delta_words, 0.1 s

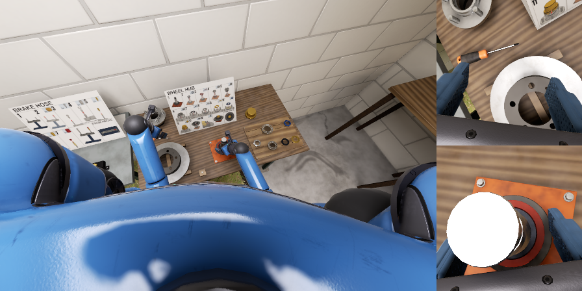R 32 845 367, -36 82 45, 80 1 61, 91. L -320 650 365, -12 91 41, 89 28 -36, 94. Base. Camera 897, 0 92 40, 100 0 0

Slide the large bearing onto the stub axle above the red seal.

R right 7 up 13 near 7 L right 0
